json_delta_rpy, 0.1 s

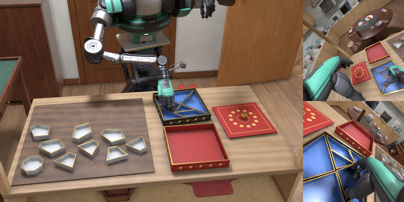R 514 -58 32, 0 5 -100, 97 -22 -1, 45, tips 15 12 125, 23 85 126, 6 58 124, -10 40 66, -21 39 60. L 460 86 474, 0 0 -100, -100 0 0, 96, tips 15 12 123, 21 -106 124, 4 -106 125, -13 -107 122, -28 -104 102. Base. Camera 1646 -592 965, -76 29 -59, 36 93 0

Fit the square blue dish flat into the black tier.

{"right": {"position": {"x": 0.0, "y": 0.1, "z": 2.9}, "grip": 0.39, "thumb": {"thumb_x": 0.1, "thumb_y": 3.6, "thumb_z": 0.4}, "index": {"index_x": 0.0, "index_y": -4.8, "index_z": 0.2}}}
